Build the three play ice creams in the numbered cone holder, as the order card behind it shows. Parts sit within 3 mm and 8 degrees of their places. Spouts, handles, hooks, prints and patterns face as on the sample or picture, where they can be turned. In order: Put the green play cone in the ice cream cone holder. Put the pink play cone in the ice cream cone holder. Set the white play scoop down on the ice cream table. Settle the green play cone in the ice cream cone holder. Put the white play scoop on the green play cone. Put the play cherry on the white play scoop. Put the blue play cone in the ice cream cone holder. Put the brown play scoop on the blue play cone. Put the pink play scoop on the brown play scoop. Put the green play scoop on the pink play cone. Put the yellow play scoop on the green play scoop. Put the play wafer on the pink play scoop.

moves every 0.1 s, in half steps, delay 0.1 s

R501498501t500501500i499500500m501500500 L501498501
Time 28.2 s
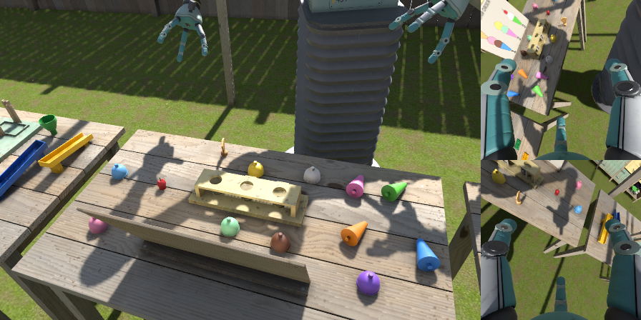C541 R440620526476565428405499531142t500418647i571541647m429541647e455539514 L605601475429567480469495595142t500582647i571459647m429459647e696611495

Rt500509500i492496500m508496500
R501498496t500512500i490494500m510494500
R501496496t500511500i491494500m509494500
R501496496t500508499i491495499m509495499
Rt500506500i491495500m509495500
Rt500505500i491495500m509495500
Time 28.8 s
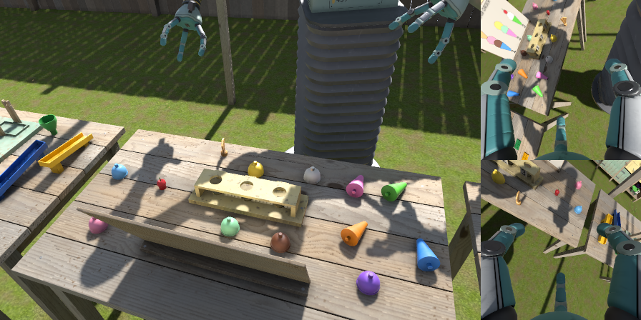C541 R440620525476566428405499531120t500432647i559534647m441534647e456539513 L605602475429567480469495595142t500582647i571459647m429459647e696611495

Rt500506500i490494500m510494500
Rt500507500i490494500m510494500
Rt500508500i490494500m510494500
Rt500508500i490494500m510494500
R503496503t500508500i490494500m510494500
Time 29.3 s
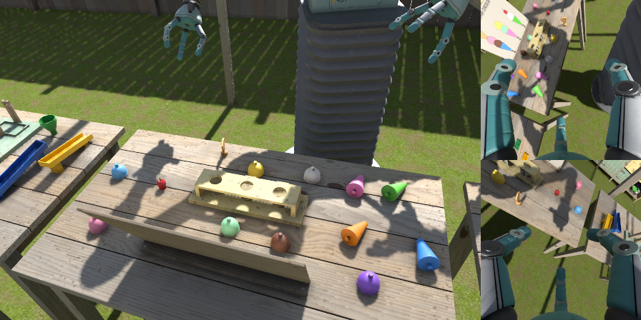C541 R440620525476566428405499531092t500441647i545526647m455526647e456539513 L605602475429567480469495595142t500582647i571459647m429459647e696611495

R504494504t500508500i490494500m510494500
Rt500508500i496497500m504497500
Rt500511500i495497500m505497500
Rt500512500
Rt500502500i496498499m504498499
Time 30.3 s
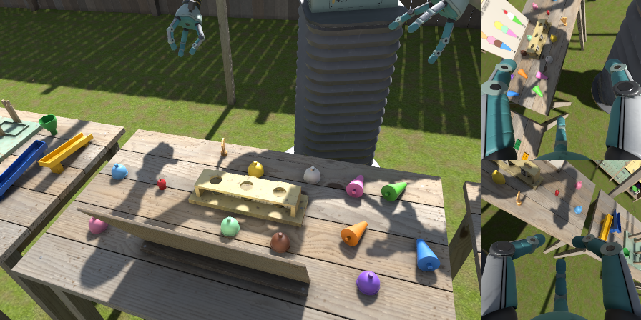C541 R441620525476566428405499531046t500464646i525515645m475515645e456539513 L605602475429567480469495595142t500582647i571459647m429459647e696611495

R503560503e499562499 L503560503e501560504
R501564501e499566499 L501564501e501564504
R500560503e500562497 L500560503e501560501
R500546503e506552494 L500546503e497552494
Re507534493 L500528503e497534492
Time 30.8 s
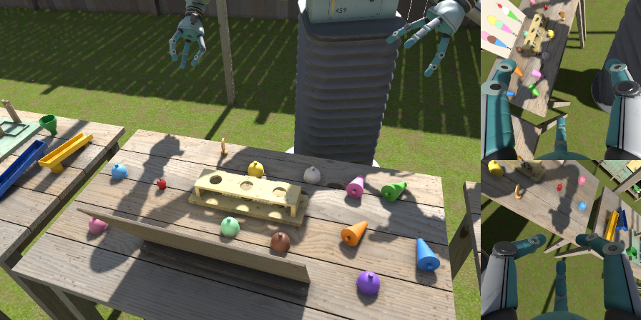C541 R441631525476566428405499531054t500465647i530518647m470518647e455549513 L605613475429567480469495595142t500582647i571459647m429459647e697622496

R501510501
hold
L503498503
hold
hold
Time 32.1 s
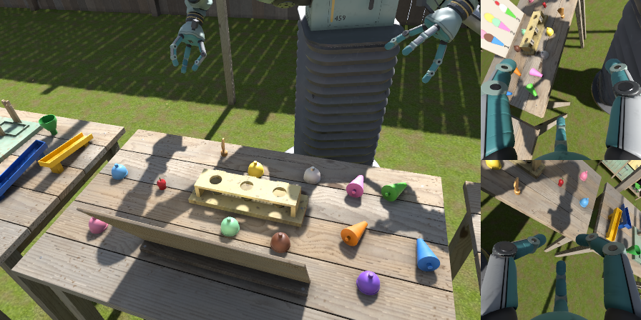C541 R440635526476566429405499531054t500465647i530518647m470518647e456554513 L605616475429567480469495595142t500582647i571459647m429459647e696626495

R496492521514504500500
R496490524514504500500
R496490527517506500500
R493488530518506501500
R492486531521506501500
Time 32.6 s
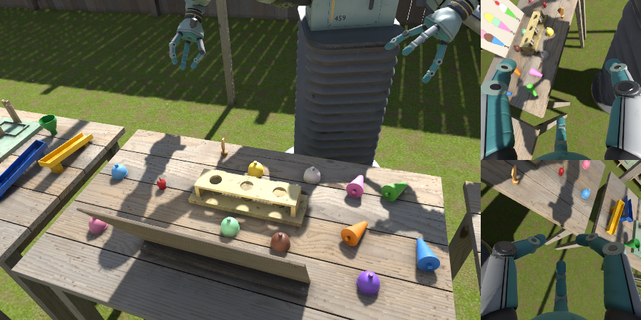C541 R439634530475572436406496533054t500465647i530518647m470518647e458555509 L605616475429567480469495595142t500582647i571459647m429459647e696626495

R491484533521506501500
R491480535524508501500
R491478535525508503500e521534456
R491474535528510502500
R492472534530510504500
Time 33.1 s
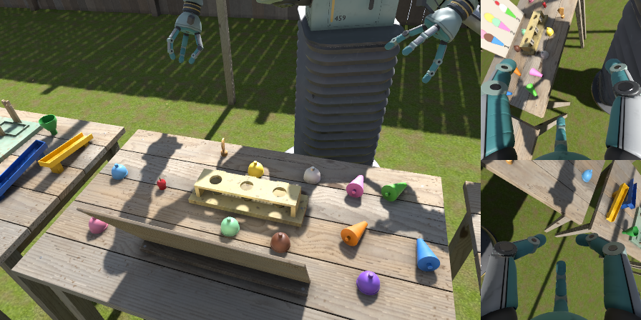C541 R437632537471581449407490536054t500465647i530518647m470518647e461558503 L605616475429567480469495595142t500582647i571459647m429459647e696626495

R491468533531510505500
R489464531533510507500
R489460528534510508500
R489456526534512508500
R490454521535512509500
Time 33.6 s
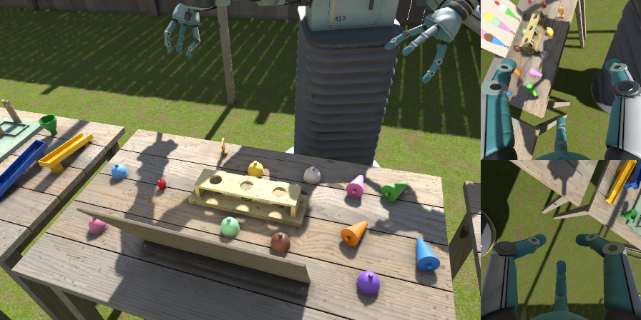C541 R434625544465589472411477539054t500465647i530518647m470518647e467568492 L605616475429567480469495595142t500582647i571459647m429459647e696626495

R492452517537512511500e538576450
R493450510537512514500
R496448504538512515500
R497448497538510518500
R498448490538510518500
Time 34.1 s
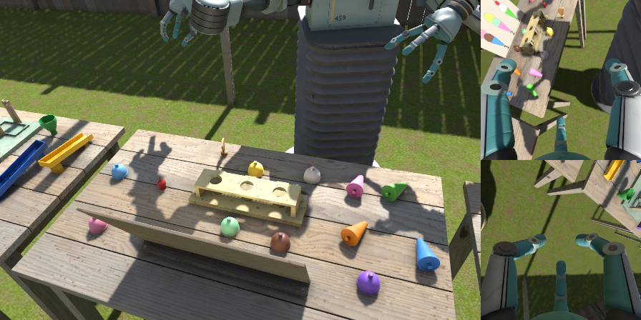C541 R432617547457590495416462539054t500465647i530518647m470518647e473580485 L605616475429567480469495595142t500582647i571459647m429459647e696626495

R501450482538508521500
R504452473538508521500
R507456465538506524500
R511460457538504524500
R514468449537502525500
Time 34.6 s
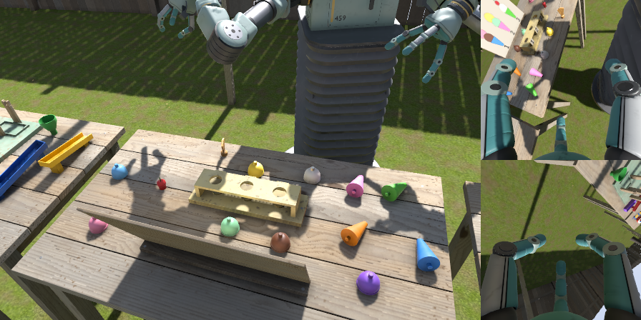C541 R432607543446581521425442531054t500465647i530518647m470518647e483598478 L605616475429567480469495595142t500582647i571459647m429459647e696626495

R518474442536500526500
R523484436534498528500
R527494432534496528500
R534504427533494526500
R540516425533490526500
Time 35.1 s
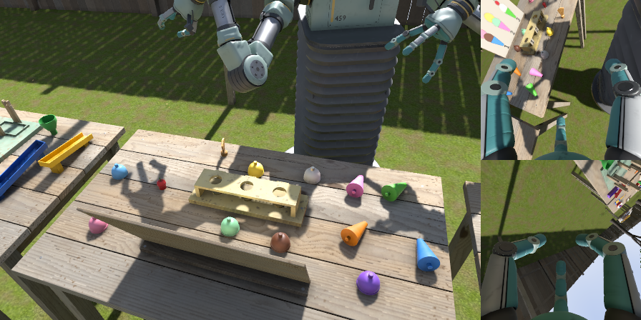C541 R435602532433563539437424515054t500465647i530518647m470518647e496623479 L605616475429567480469495595142t500582647i571459647m429459647e696626495

R544526423530486526500
R548538419527482527500
R551548413524474527500
R551556396522460527500
R548558365514438525500e551608611
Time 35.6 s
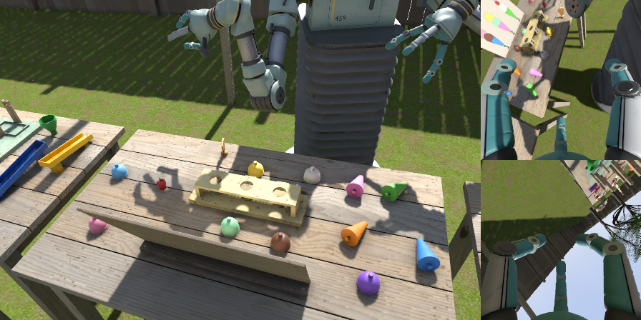C541 R445608515417538541454412490054t500465647i530518647m470518647e513654496 L606616475429567480469495595142t500582647i571459647m429459647e696626495

R547554331507416521500e525586606
R550544308503402514500e495558585
R556532303503396508500e468534564
R567524308506396503500e451516544
R581520322511396500500e440504533 L499498501
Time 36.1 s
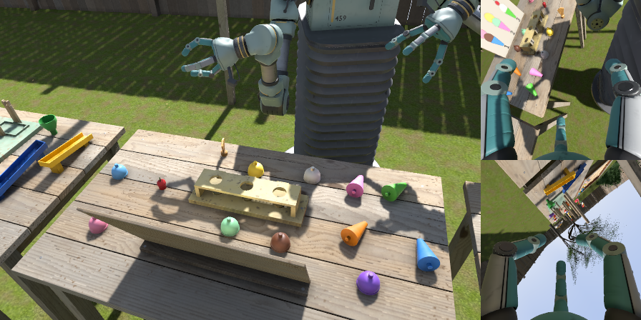C541 R453616484403526498476408468054t500465647i530518647m470518647e515666511 L606616475429567480469495595142t500582647i571459647m429459647e696626495

R598524336516398498500e434496525
R616534356521398498500e428492525
R633548375528400497500e427488521
R646562399535400498500e424484521
R655574425544402501500e422478519
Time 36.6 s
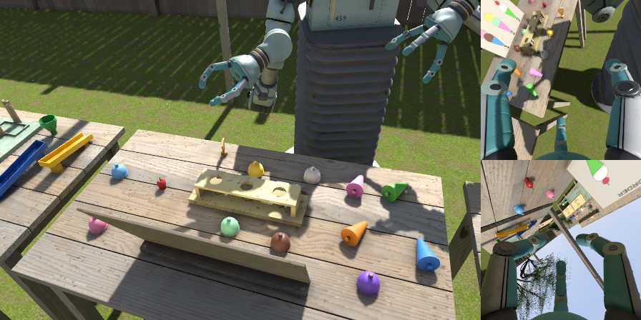C541 R473623450426531441503413451054t500465647i531518647m470518647e504666517 L606617475429567480469495595142t500582647i571459647m429459647e696626495

R659588449551400508500e421474518
R658594467558398526500e417466514
R637586471554398559500e418458507
R598550456538408596500e425454494
R560500436511422623500e439454482
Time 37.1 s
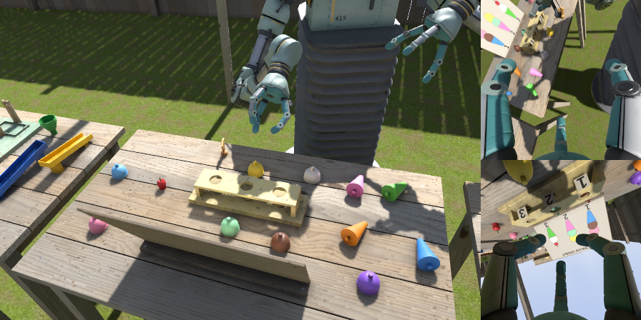C541 R505641438469551420548436441055t500465647i531518647m470518647e489661520 L606616475429567480469495595142t500582647i571459647m429459647e696626495

R534450419488436639500e454456472
R530414415471448645500e466458469
R541394423459456648500
R559386437454460650500
R581392454451464653500
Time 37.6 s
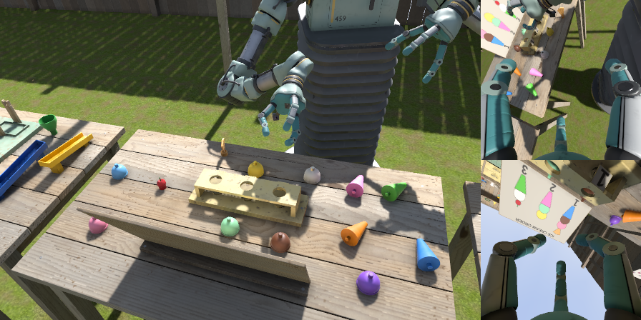C541 R515634424473521406596506473055t500465647i531518647m470518647e480653515 L606616475429567480469495595142t500582647i571459647m429459647e696626495

R601406470450468655500
R623426486450470655500
R637452500448472656500
R646482514448472656500
R650512526447474655500
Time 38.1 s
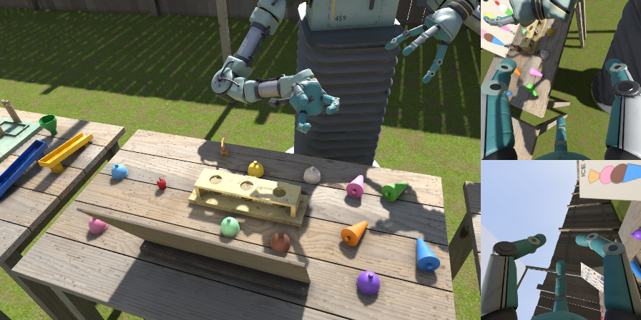C541 R535615417501471404551582475055t500465647i531518647m470518647e476647510 L606617475429567480469495595142t500582647i571459647m429459647e696626495

R648542535445474653500
R641566539442474651500e490470479
R626586539441474646500e494474477
R612598537440474639500e498476476
R597604533437474634500e504478473
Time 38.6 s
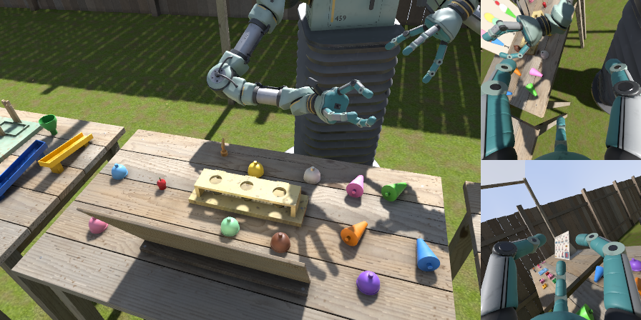C541 R565623423553466423467576444055t500465647i531518647m470518647e474640506 L606616475429567480469495595142t500582647i571459647m429459647e696626495

R582602527434474625500e508478469
R570596520432472618500e515480467
R557588513434470611500e521482464
R548576505432470604500e525484463
R541566498433468597500e531486460
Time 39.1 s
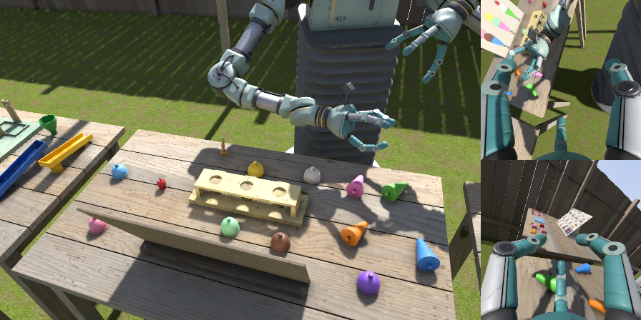C541 R582644429583495445445501417055t500465647i531518647m470518647e475637501 L606616475429567480469495595142t500582647i571459647m429459647e696626495

R535554492432466590500e535486459
R531542488435464584500e538486459
R525532486435462579500e539486460
R521526484436462574500e542486460
R515522481439460571500e541486461
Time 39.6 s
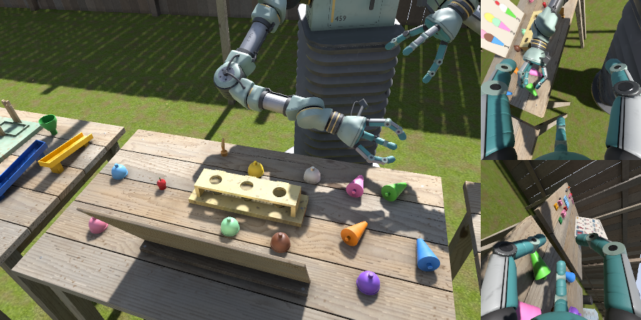C541 R589656427588526459483438423055t500465647i531518647m470518647e482635494 L606616475429567480469495595142t500582647i571459647m429459647e696626495

R511518480441460569500e542486463
R505514480446458564500e542486463
R500512480448458561500e541486467
R497510480451458559500e539486468
R493508482453458557500e539486471
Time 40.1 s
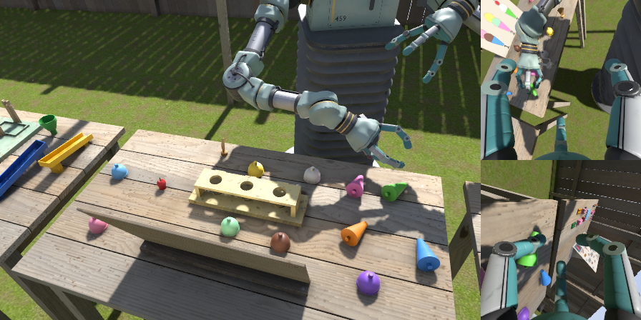C541 R591661423580550467535417457055t500465647i531518647m470518647e489632487 L606617475429567480469495595142t500582647i571459647m429459647e696626495

R490506482457458556500e539486471
R487502482460458553500e538484473
R484500482462458550500e538488475
R484498482465458547500e536486477
R483494483469460546500e535486478
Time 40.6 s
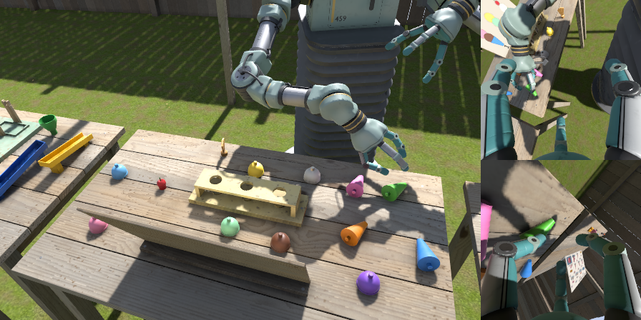C541 R589663419567568471571429496055t500465647i531518647m470518647e496629482 L606617475429567480469495595142t500582647i571459647m429459647e696626495

R481494485472462543500e534486480
R480492486475462540500e532486481
R480490486476464538500e531486483
R480490489479464536500e528486483
R480490489481468534500e527488484
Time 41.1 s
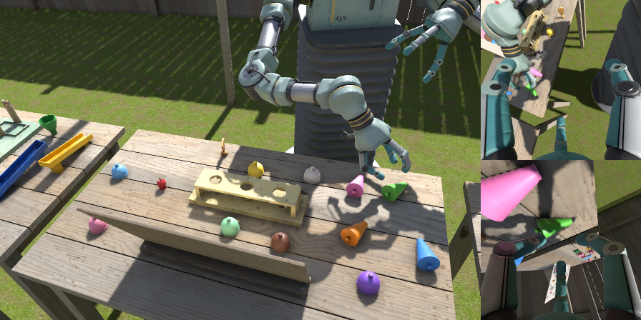C541 R585663416553580473584454529055t500465647i531518647m470518647e502627478 L606616475429567480469495595142t500582647i571459647m429459647e696626495

R481490490483470531500e525488486
R483488492485472530500e527490487
R483488492488474527500e525490488
R484488493489474526500e524490490
R484488493490478521500e517490491
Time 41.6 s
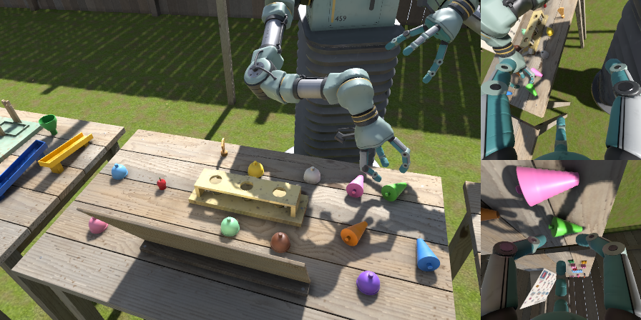C541 R581662413541587473583477551055t500465647i531518647m470518647e506624476 L606616475429567480469495595142t500582647i571459647m429459647e696626495

R486490495492480520500e517492491
R487490496492482517500e515494493
R489490497495484514500e515494493
R490490499496486513500e514494494
R493492499496490510500
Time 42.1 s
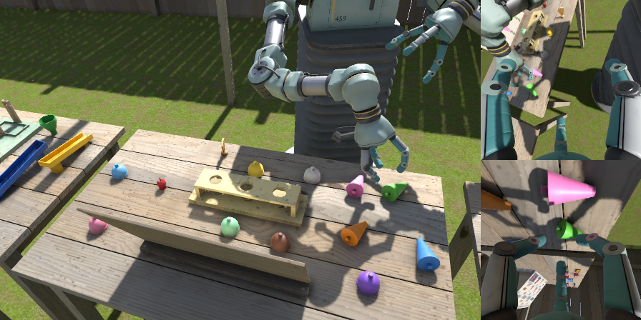C541 R579660412532591473577492564055t500465647i531518647m470518647e509622474 L606616475429567480469495595142t500582647i571459647m429459647e696626495

R494494500497492509500
hold
hold
hold
hold
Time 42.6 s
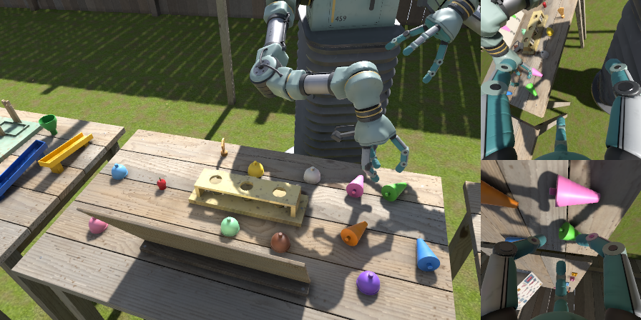C541 R578660411529592473574496567055t500465647i531518647m470518647e510622474 L606617475429567480469495595142t500582647i571459647m429459647e696626495

hold
R497498503
R494498503
hold
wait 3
R504514499
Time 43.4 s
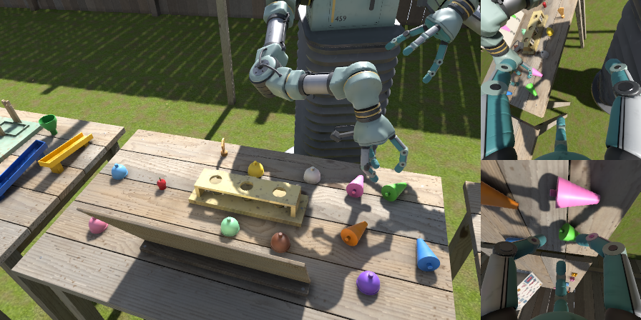C541 R577660411529592473574496567055t500465647i531518647m470518647e509622474 L606617475429567480469495595142t500582647i571459647m429459647e696626495

R510534496
R517556491
R518568487
R520566486499500499500
R517560486
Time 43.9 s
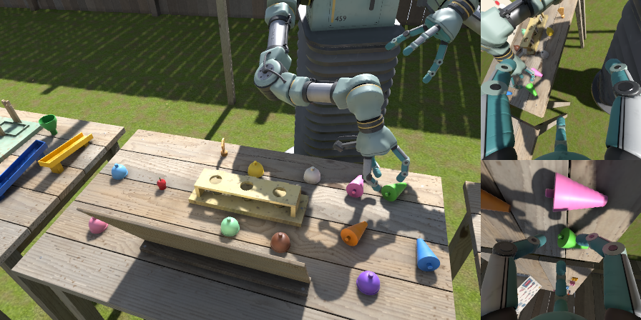C541 R580668410529592473574496567055t500465647i531518647m470518647e513625475 L606617475429567480469495595142t500582647i571459647m429459647e696626495

R514546489
R510534493
R506520497
hold
hold
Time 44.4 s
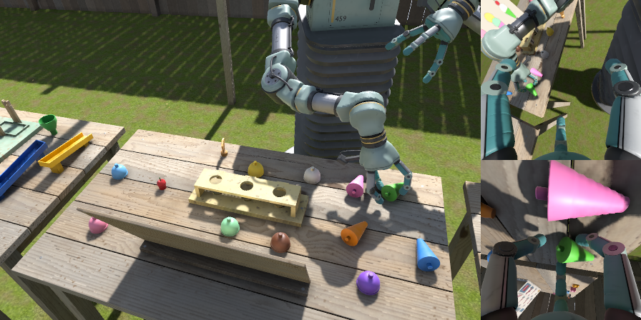C541 R582677407530592473574496567055t500465647i531518647m470518647e518629476 L606617475429567480469495595142t500582647i571459647m429459647e696626495

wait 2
Rt500508500i493495500m507495500
Rt500512500i490494500m510494500
Rt500512500i489494500m511494500
Rt500512500i500500499m500500499
Rt500512500
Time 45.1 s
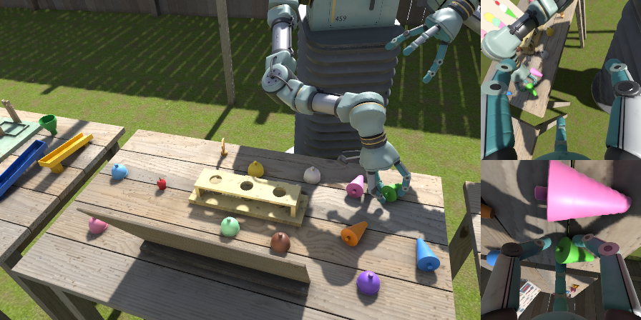C541 R583677407530591473574496567040t500475647i526514648m474514648e518630476 L606616475429567480469495595142t500582647i571459647m429459647e696626495

Rt500510500i497500499m503500499
Rt500500499i490496498m510496498
Rt500500497i486492496m514492496
Rt500502496i484491494m516491494
Rt500505497i485494495m515494495
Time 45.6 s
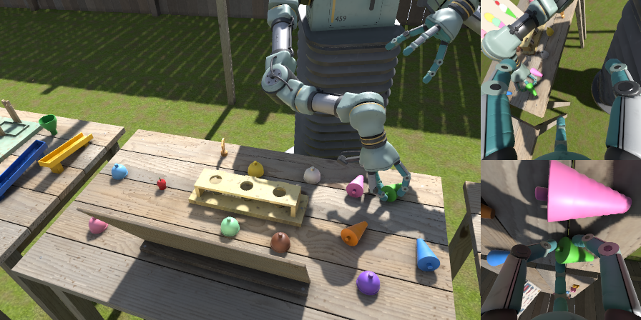C541 R582677407530592473574496567034t500482646i526512647m474512647e518630476 L606617475429567480469495595142t500582647i571459647m429459647e696626495

R499486501m514496495
R497464503
R479440505493500504500
R449422509485498510500
R417420514478498517500
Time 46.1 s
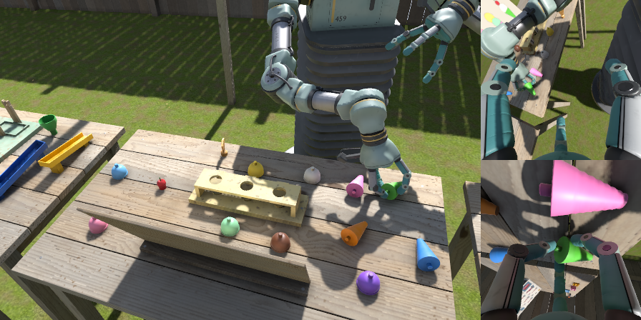C541 R582673407530591472574496567033t500483645i526512647m474512647e517628475 L606617475429567480469495595142t500582647i571459647m429459647e696626495

R391424520472496523500t500504498
R379428521469496526500e397484525
R372434523466496529500
R372438523465496530500
R373440521464496534500
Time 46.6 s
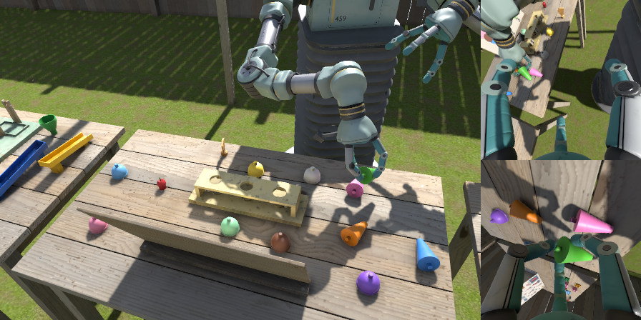C541 R560658410516587454571522567033t500482645i526511647m474511647e494623479 L606616475429567480469495595142t500582647i571459647m429459647e696626495

R374444523465496536500
R376450521465496536500
R376456521467498537500
R377462520468498539500m514495495
R377468520467500540500
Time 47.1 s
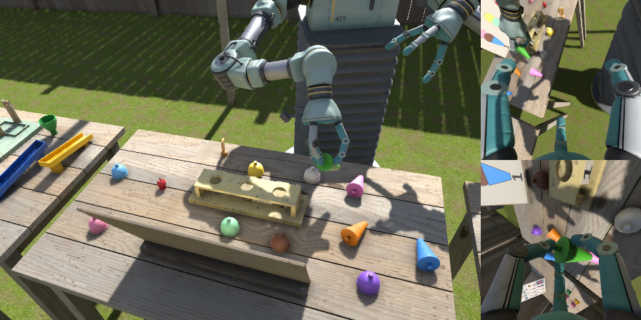C541 R537649413500577436562550561033t500482645i526511647m474511647e480620487 L606616475429567480469495595142t500582647i571459647m429459647e696626495

R376472521468500541500i485495495
R373480521468502541500
R370484521471502541500
R366490520471504541500
R362496522472504543500t500504499m515495495
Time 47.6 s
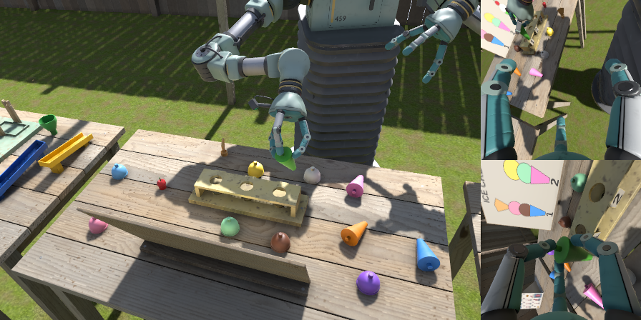C541 R512643415481559421544577547033t500482645i526511647m474511647e465619499 L606616475429567480469495595142t500582647i571459647m429459647e696626495

R359500522474506541500
R357502523476506541500
R362504522478506537500
R369504520481506534500i486494495
R391510517485506527500
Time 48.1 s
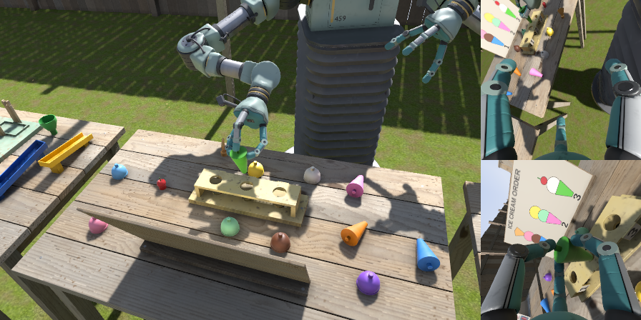C541 R481643419464535413520594529033t500482646i526511647m474511647e450616519 L605616475429567480469495595142t500582647i571459647m429459647e696626495

R427520512
R461522509494502509500t500504498m514495495
R484518504i485495495
hold
hold
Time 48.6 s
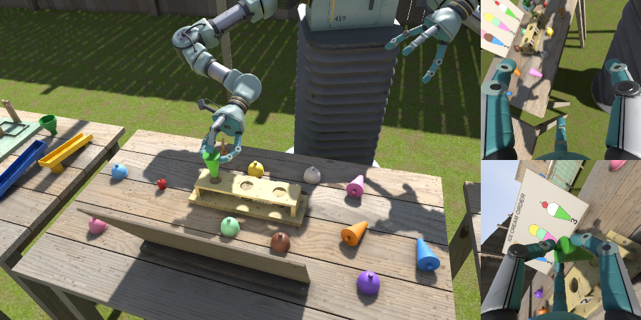C541 R469646421459526413511596524033t500482646i526511647m474511647e448615524 L605616475429567480469495595142t500582647i571459647m429459647e696626495

hold
R501498501
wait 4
R504496501
hold
hold
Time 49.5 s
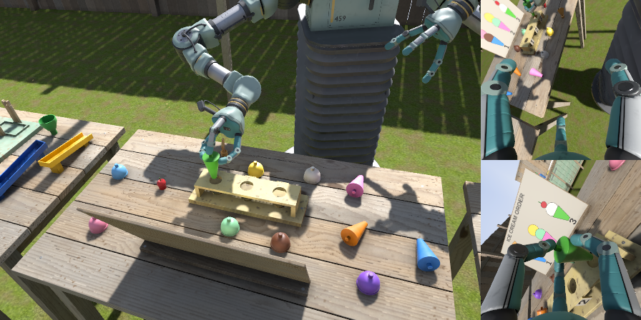C541 R469647421459526413511597523033t500482646i526511647m474511647e448615524 L605616475429567480469495595142t500582647i571459647m429459647e696626495

hold
Ri485495494m514494494
hold
hold
R501514501
R500532503503500500500
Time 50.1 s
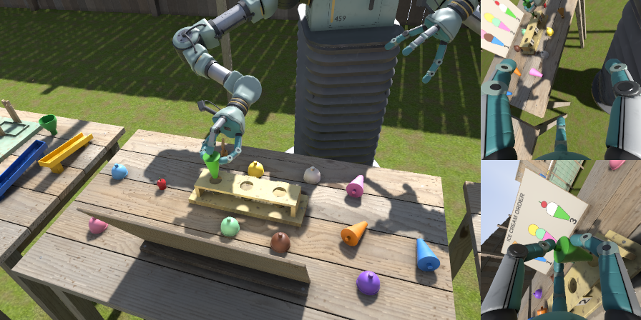C541 R469647420459526412511597523033t500481646i526510647m474510646e448616524 L605616475429567480469495595142t500582647i571459647m429459647e696626495

R501552504
R501560504
R503556503500500500500
R501544501
R501532501
